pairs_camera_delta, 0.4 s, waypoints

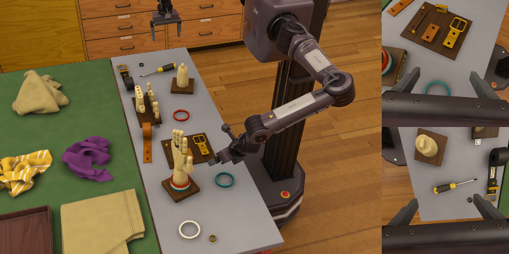R -115 -424 2069, 0 74 67, -96 18 -21, 110. L 118 113 1678, -36 27 89, 80 -40 44, 99. Camera 1295, 1 -74 -67

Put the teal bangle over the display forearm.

R: position x=-1 y=+0 z=-1 rotation rx=-0.1 ry=+0.0 rz=+0.0 | L: position x=+10 y=+55 z=-11 rotation rx=+1.1 ry=-4.4 rz=-2.5
